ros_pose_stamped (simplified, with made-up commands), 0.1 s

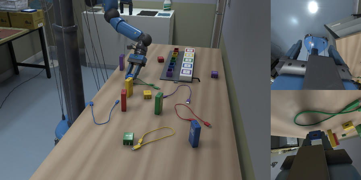R -98 -583 897, -67 -15 -73, 13 -99 9, 37. L 519 82 1058, 0 0 -100, 0 -100 0, 94. Base. Camera -974 -1452 1478, 64 61 -48, 69 -72 0
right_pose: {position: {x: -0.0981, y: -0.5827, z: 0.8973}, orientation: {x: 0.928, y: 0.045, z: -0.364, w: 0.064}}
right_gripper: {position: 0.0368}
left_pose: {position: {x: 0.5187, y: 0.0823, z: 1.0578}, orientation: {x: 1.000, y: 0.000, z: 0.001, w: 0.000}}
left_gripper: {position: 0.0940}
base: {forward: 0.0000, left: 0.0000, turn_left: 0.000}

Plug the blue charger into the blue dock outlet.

right_pose: {position: {x: -0.0716, y: -0.5912, z: 0.9059}, orientation: {x: 0.947, y: -0.007, z: -0.310, w: 0.082}}
right_gripper: {position: 0.0268}
left_pose: {position: {x: 0.5188, y: 0.0820, z: 1.0578}, orientation: {x: 1.000, y: 0.000, z: 0.001, w: 0.000}}
base: {forward: -0.0001, left: 0.0000, turn_left: 0.000}
